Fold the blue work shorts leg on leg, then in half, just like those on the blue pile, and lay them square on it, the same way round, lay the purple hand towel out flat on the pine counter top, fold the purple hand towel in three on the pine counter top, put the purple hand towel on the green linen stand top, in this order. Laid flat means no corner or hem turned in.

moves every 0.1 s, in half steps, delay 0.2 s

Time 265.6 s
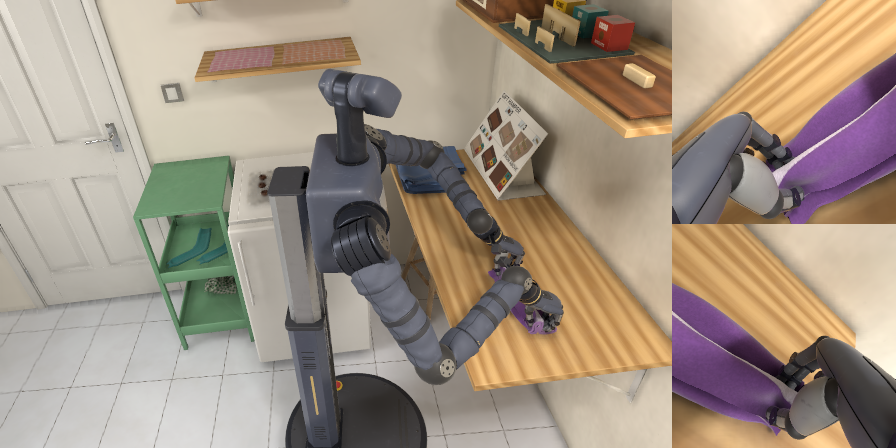C536 R622770491501600501598499520021t515523625i521560626m504558626r488549622l472550609e539736432 L615770544501600500400501493021t515483625i521447626m504447626r487452622l472410609e562703616

Rr500499500 Lt503461487i498518491m500510494l501501500
Rt504536483i497480491m501487494r500498500l500498500 Lt504457484i498519490m500511494
Ri493482492m502487495r500497500l500497500 Lm501510495l500502500
Rt503536483i494481492 Li497520490l500502501
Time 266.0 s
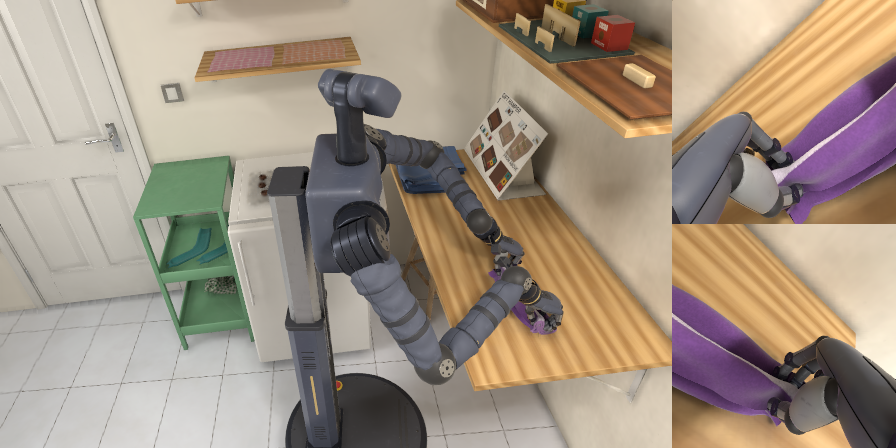C536 R622770491501600501598499520008t517532624i527554624m503556625r487551622l472553610e539736432 L614770544500600500400500493012t516478624i521452625m504450624r487453622l472411609e562703616

Ri500479491r501497499 Lt503460484i497522488m502511495l500502501
Rt505537483i500478491m501486494l500498500 Lm501512495
R501512498 Lt503460484i497522489m502512495l500499500
Rt504538482m500486493 Lt503459484
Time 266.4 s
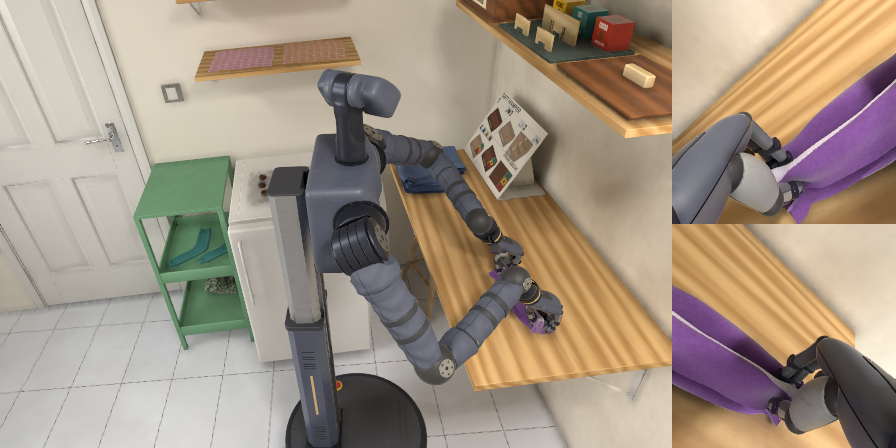C536 R621770491501600501598499520008t517532624i523554625m505555626r487549622l472550610e539736432 L614770544500600500400500493010t516476624i521452625m502451624r487453622l472413610e562703616

Rt504539482i499478490m500485493 Lt503459483m503512495
R501510496 Lt503458483
hold
Rt504540481i498477490m499485493 Lm501512494
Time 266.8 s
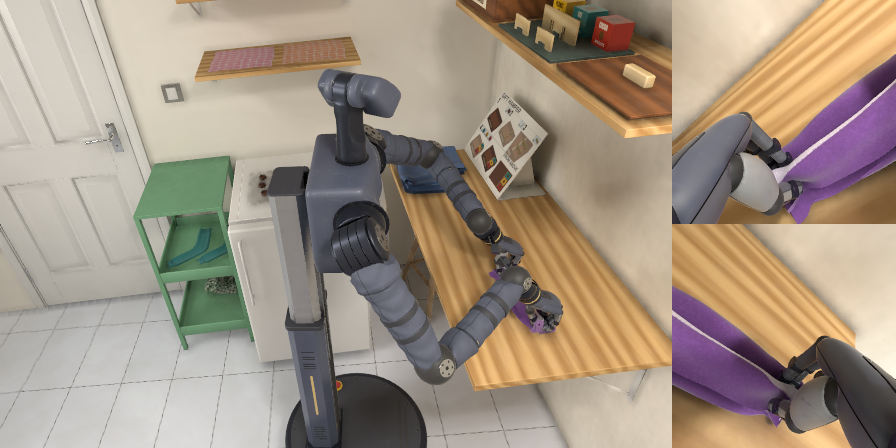C536 R622770491501600501598499520007t516532624i521554626m506554626r488549622l472549610e539736432 L614770544500600500400500493009t517476624i521452625m504452625r487453622l472412610e562703616

hold
hold
R499510498t503542480
Ri497478489m497485492
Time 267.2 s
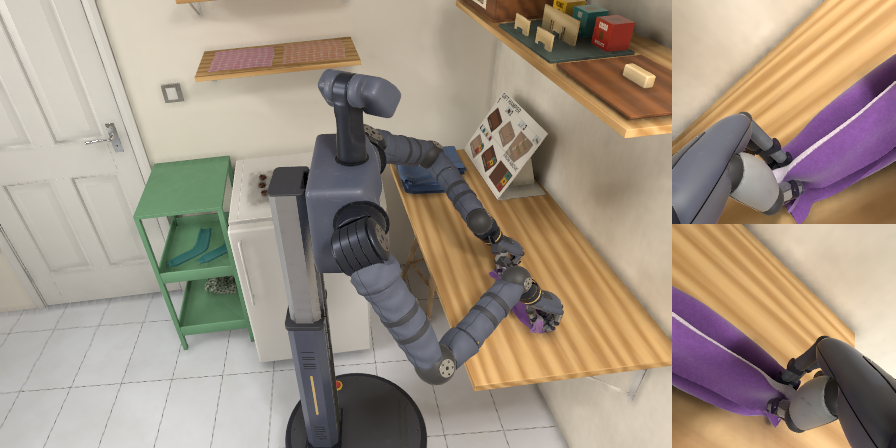C536 R622770491501600501598499520007t517530625i522552626m508553627r488548622l472549610e539736432 L614770544500600500400500493009t517476624i521452625m503452625r487453622l472412610e562703616

hold
Rt504542480i497477489
Rt505543480
Ri498476489m504485493
hold
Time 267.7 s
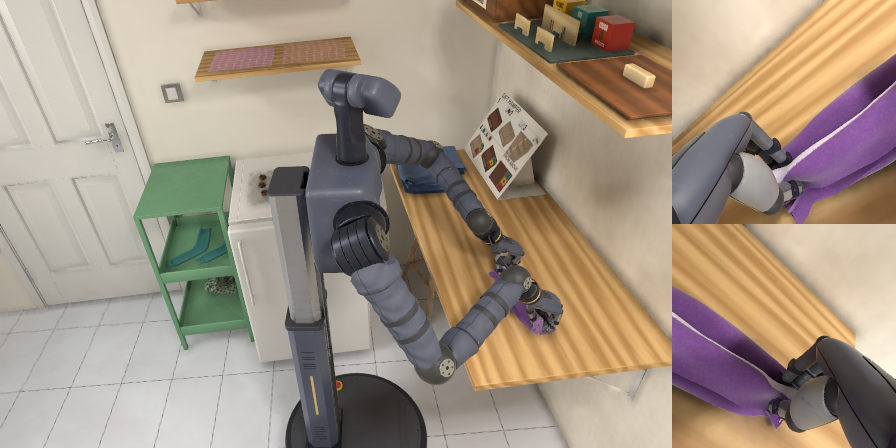C536 R622770491501600501598499520007t515531625i521552626m501552626r488548622l472549610e539736432 L614770544500600500400500493009t517476624i521452625m503452625r487453622l472412610e562703616

hold
R501512496t505544479i498476488m503484492
Rm502484492
hold
hold
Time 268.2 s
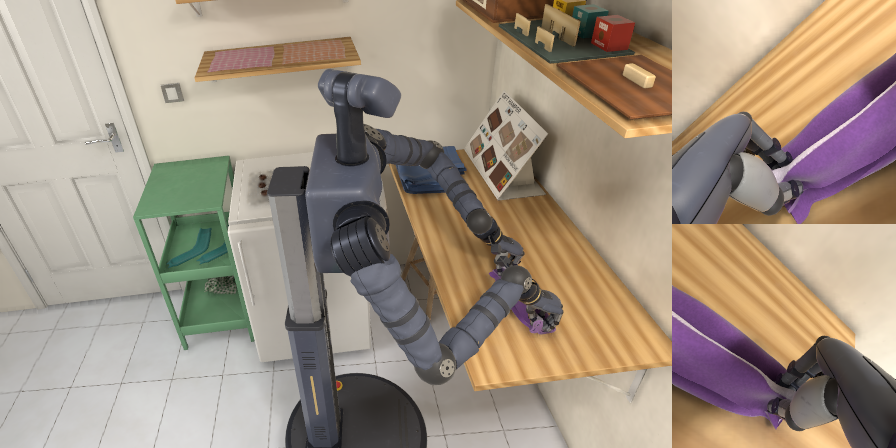C536 R622769491501600501598499520006t516530625i521552626m502551627r488548622l472549610e539736432 L614770544500600500400500493009t517476624i521452625m503452625r487453622l472412610e562703616

R501510496
hold
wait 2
R501500498 L499502504
R501486498 L499488504
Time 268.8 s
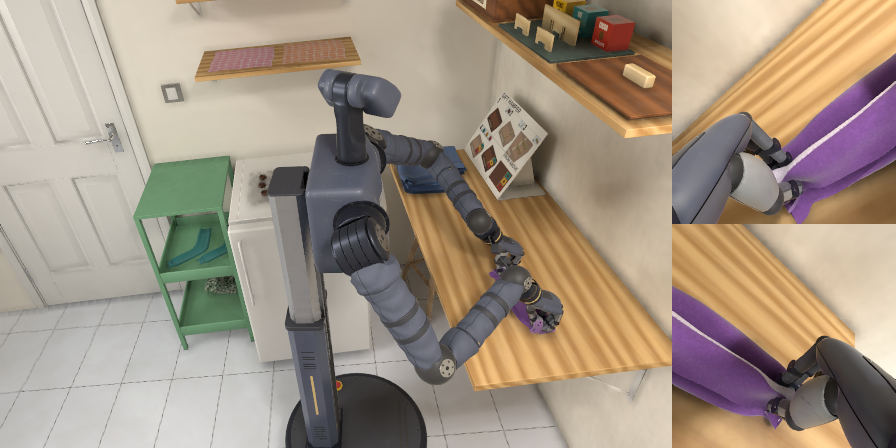C536 R622769491501600501598499520006t516530625i521552626m505552627r488548622l472549610e539736432 L614770544500600500400500493009t517476624i521452625m503452625r487453622l472412610e562703616

R501470498 L499472504
R499454498 L499456502
R498444499 L498444501
R497440497 L496440499
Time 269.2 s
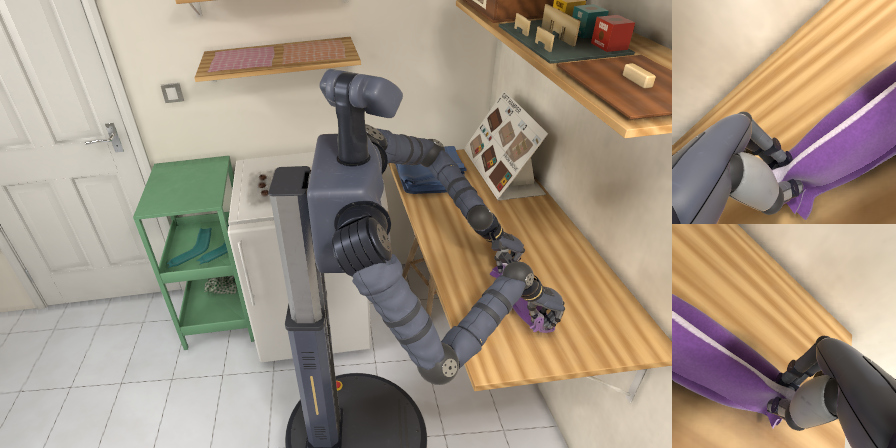C536 R622765491500600500598500520006t516531625i521552626m505552628r488548622l472549610e540735432 L614766544500600500400500493008t517475625i521452625m503452626r487453622l472412610e562702617

R495440497 L494442500t503458482e508472508
R493444498 L492446500e508472508
R491454498 L492454500
R491466498 L492464500
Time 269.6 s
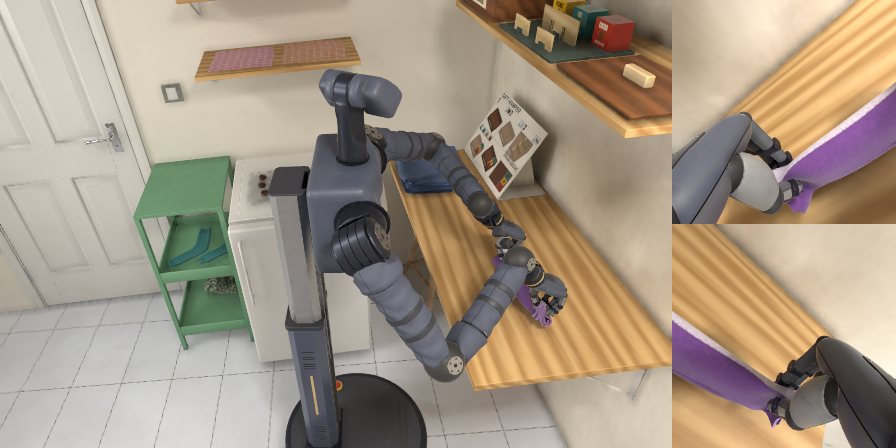C536 R621752490500600500598500520006t516531625i521552626m505552628r488548622l472549610e543733432 L613753544500600500400500492008t517475625i521451625m503452626r487453622l472412610e563697619

R494480500 L494482500
L498494501
hold
hold
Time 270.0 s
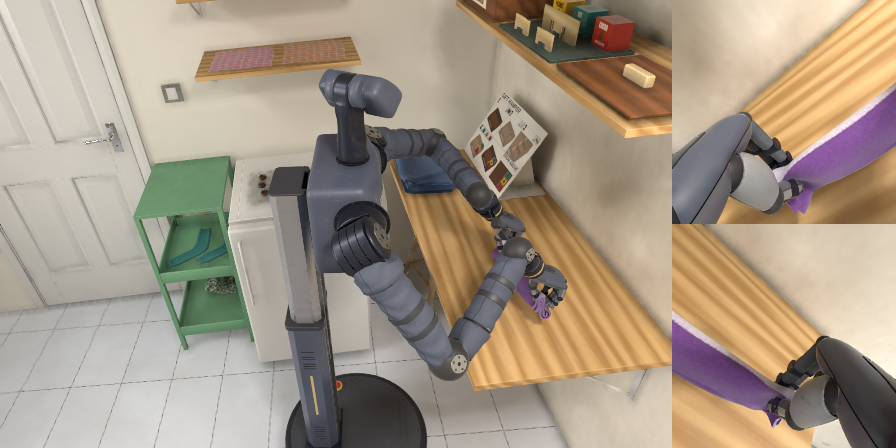C536 R619746490500600500598500520006t516531625i521552626m505552628r488548622l472549610e545731431 L612747544500600500400500492008t517475625i521451625m503452626r487453622l472412610e564694620

hold
B496500500
B489500500
B481500500
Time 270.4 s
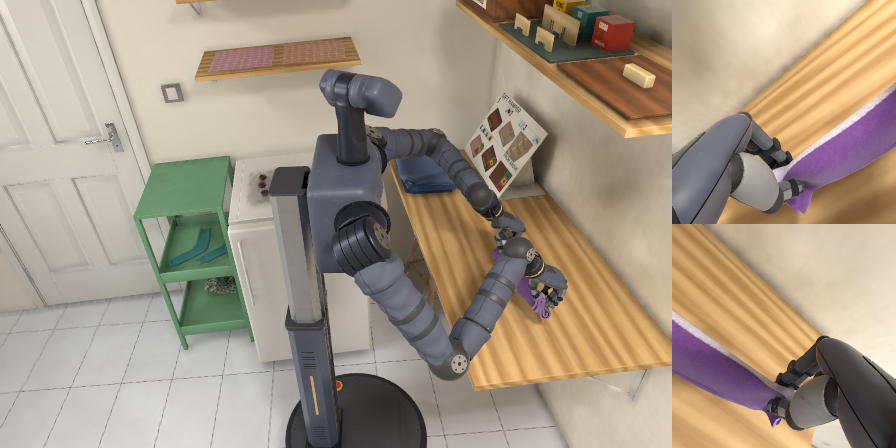C536 R619746490500600500598500520006t516531625i521552626m505552628r488548622l472549610e545731432 L612747544500600500400500492008t517475625i521451625m503452626r487453622l472412610e564694620

B475500500
B468500500
R498498499 B462500500
B456500500
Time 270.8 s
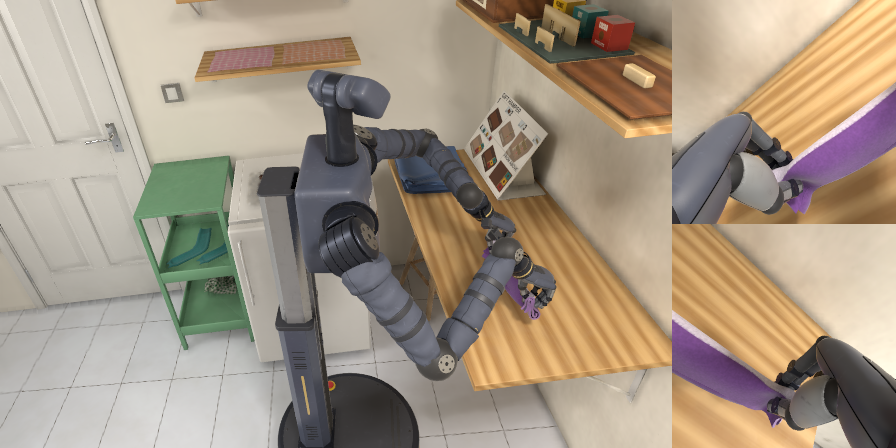C536 R611746491500600500598500520006t516531625i521552626m505552628r488548622l472549610e538731432 L603747544500600500400500492008t517475625i521451625m503452626r487453622l472412610e557694620

B450500500
B445500501
B441500501
B437500501
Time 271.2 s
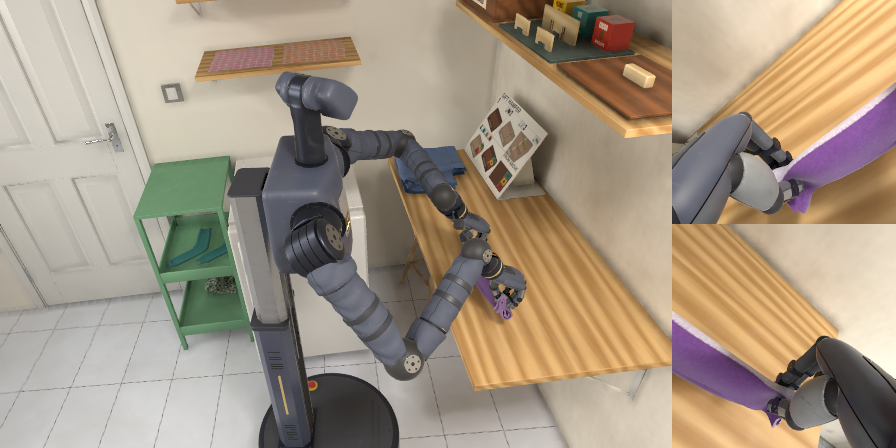C536 R591747492500600500598500520006t516531625i521552626m505552628r488548622l472549610e520731433 L584748545500600500400500492008t517475625i521451625m503452626r487453622l472412610e538694622

B433500500
B431500500
B429500500
B427500501
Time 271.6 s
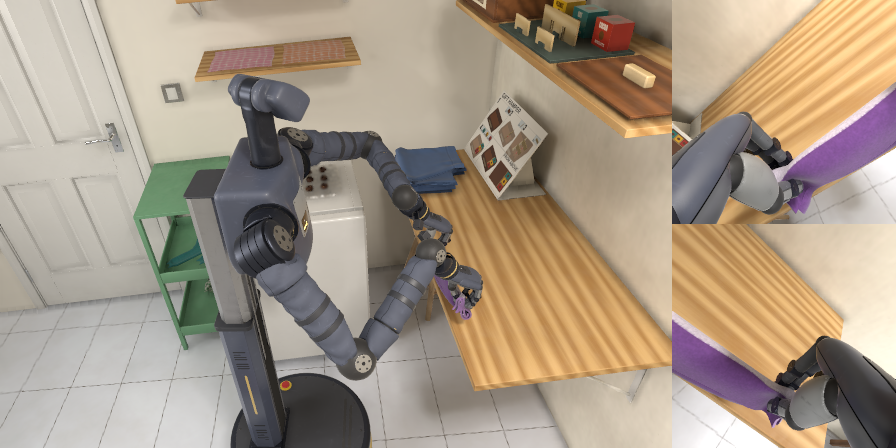C536 R564746494500600500598500520006t516531625i521552626m505552628r488548622l472549610e493731435 L556748547500600500400500492008t517475625i521451625m503452626r487453622l472412610e511694623

B426500501
B426500501
B427500500
B429500500
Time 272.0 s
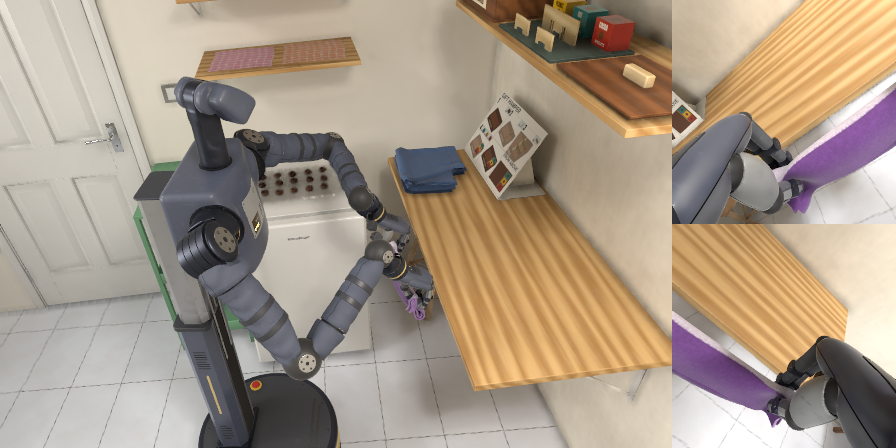C536 R532746496500600500598500520006t516531625i521552626m505552628r488548622l472549610e462731436 L524747549500600500400500492008t517475625i521451625m503452626r487453622l472412610e480694625

B431500500
B433500501
B436500501
B440500500
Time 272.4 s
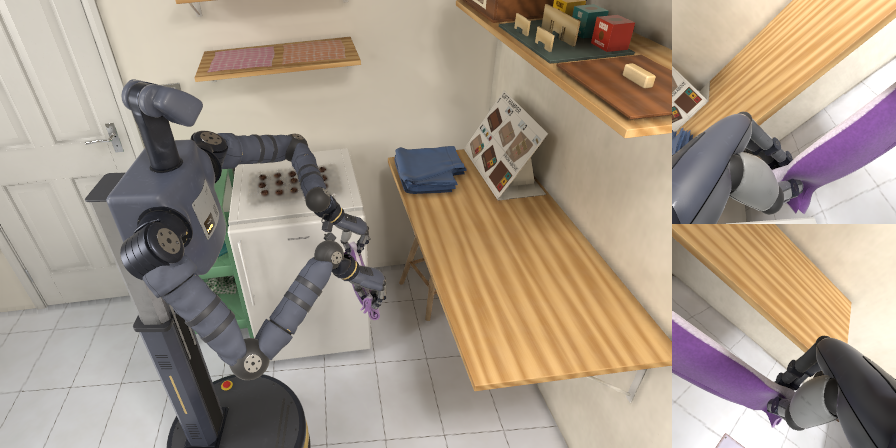C536 R502746497500600500598500520006t516531625i521552626m505552628r488548622l472549610e432731438 L494747551500600500400500492008t517475625i521451625m503452626r487453622l472412610e449694626

B445500500
B450500500
B455500501
B461500500
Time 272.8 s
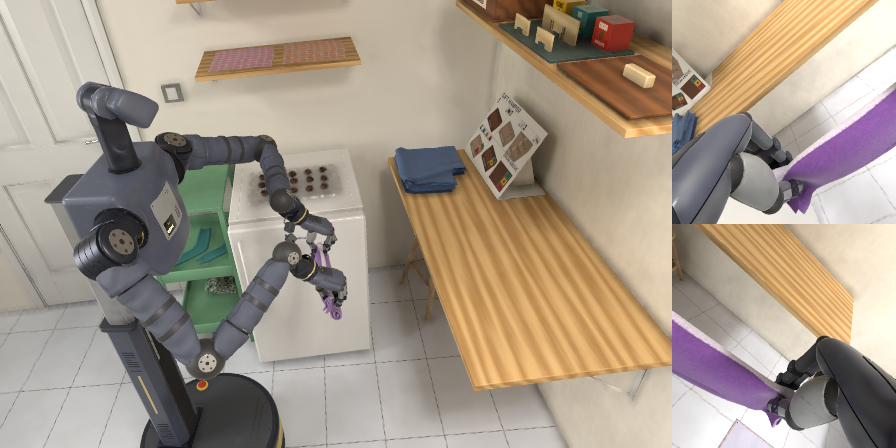C536 R476746499500600500598500520006t516531625i521552626m505552628r488548622l472549610e406731439 L468747552500600500400500492008t517475625i521451625m503452626r487453622l472412610e423694628

B467500500
B474500500
B481500500
B488500500
